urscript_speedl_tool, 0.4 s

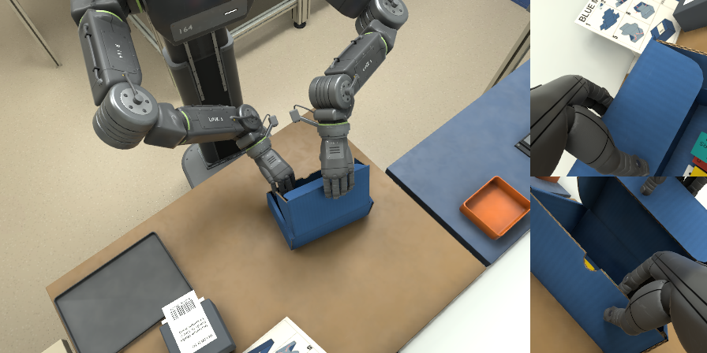R 4 883 443, 22 94 -26, 59 -34 -73, 0, tips 13 32 104, 17 43 105, 3 41 104, -10 38 102, -23 40 91. L 94 765 385, 8 98 -18, 2 18 98, 46, tips 14 -1 105, 17 -61 105, 3 -59 105, -10 -56 102, -23 -57 92. Base. Camera 938, -5 88 47, 100 6 0

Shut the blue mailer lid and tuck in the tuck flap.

speedl(in_tool([0.000, 0.000, 0.000, 0.00, 0.00, 0.00]), a=5) # right
rq_move(255) # right
set_thumb([0.000, 0.000, 0.000]) # right
set_index([0.000, 0.000, 0.000]) # right
set_middle([0.000, 0.000, 0.000]) # right
set_ring([0.000, 0.000, 0.000]) # right
set_little([0.000, 0.000, 0.000]) # right
speedl(in_tool([0.016, 0.043, 0.012, 0.36, -0.16, -0.01]), a=5) # left
rq_move(164) # left
set_thumb([-0.003, -0.010, 0.000]) # left
set_index([0.000, 0.008, 0.000]) # left
set_middle([0.000, 0.005, 0.000]) # left
set_ring([0.000, 0.005, 0.000]) # left
set_little([0.000, 0.005, 0.000]) # left
set_base([0.000, 0.000, 0.000])
